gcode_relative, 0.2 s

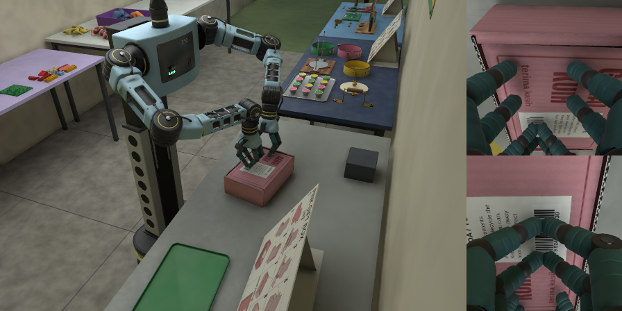R 441 -17 97, 1 0 -100, -100 -3 -1, 0, tips 19 -8 129, 19 5 129, -19 5 129, -19 -8 130. L 447 84 96, 3 -24 -97, 100 4 3, 43, tips 18 28 131, 19 -32 131, -19 -30 131, -19 30 131. Base. Camera 1048 -997 919, -47 68 -57, 83 56 -3

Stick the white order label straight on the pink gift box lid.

T1 G91 G1 X-0.4 Y0.5 Z10.1 A0.0 B0.0 C0.0 S3.9
T1 M100 (thumb) 0.0 -3.9 1.9
T1 M100 (index) 0.0 8.8 2.8
T1 M100 (middle) 0.0 9.3 3.3
T1 M100 (ring) 0.0 -7.8 3.3
T2 G91 G1 X0.0 Y0.0 Z0.0 A0.0 B0.0 C0.0 S45.0
T2 M100 (thumb) 0.5 1.6 0.4
T2 M100 (index) 0.0 0.6 1.0
